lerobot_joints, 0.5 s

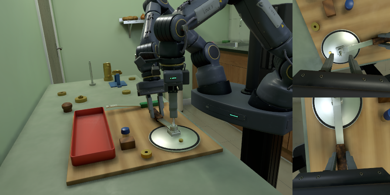R joints 2 40 23 102 -29 38 -36, 480 -45 30, 10 32 -94, 95 -30 0, 25. L joints -49 53 -57 80 24 68 138, 527 105 100, 0 0 -100, -60 -80 0, 41. Torso joints 478. Base. Camera 908 566 332, -51 -80 -30, -83 55 -6
{"right_j1.pos": 2.4, "right_j2.pos": 39.9, "right_j3.pos": 22.9, "right_j4.pos": 102.1, "right_j5.pos": -28.6, "right_j6.pos": 38.4, "right_j7.pos": -36.1, "right_grip.pos": 23, "left_j1.pos": -49.1, "left_j2.pos": 52.9, "left_j3.pos": -57.5, "left_j4.pos": 80.4, "left_j5.pos": 24.0, "left_j6.pos": 68.1, "left_j7.pos": 138.2, "left_grip.pos": 38, "t1.pos": 478.0, "forward.pos": 0.0, "left.pos": 0.0, "turn_left.pos": 0.0}

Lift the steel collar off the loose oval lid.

{"right_j1.pos": 2.5, "right_j2.pos": 39.8, "right_j3.pos": 23.0, "right_j4.pos": 102.2, "right_j5.pos": -28.6, "right_j6.pos": 38.3, "right_j7.pos": -36.2, "right_grip.pos": 0, "left_j1.pos": -46.9, "left_j2.pos": 55.3, "left_j3.pos": -55.3, "left_j4.pos": 83.1, "left_j5.pos": 25.9, "left_j6.pos": 62.7, "left_j7.pos": 136.5, "left_grip.pos": 31, "t1.pos": 478.1, "forward.pos": -0.1, "left.pos": 0.0, "turn_left.pos": 0.0}
